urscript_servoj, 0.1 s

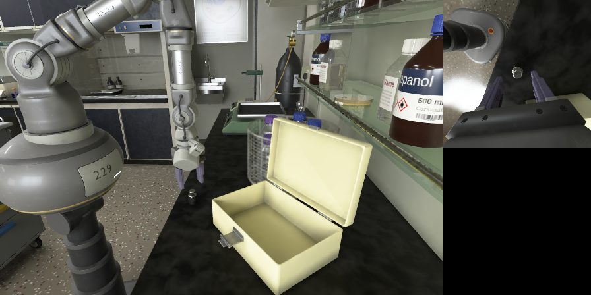R joints -27 55 0 127 13 -1 55, 338 160 84, 0 0 -100, 66 75 0, 58. Torso joints 280. Camera 680 -485 489, -31 87 -37, 95 32 -4
servoj([-0.4708, 0.9585, 0.0073, 2.2104, 0.2292, -0.0236, 0.9633])
rq_move(98)
set_torso([0.280])

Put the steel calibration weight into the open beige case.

servoj([-0.4684, 0.9895, 0.0120, 2.1955, 0.2293, -0.0396, 0.9625])
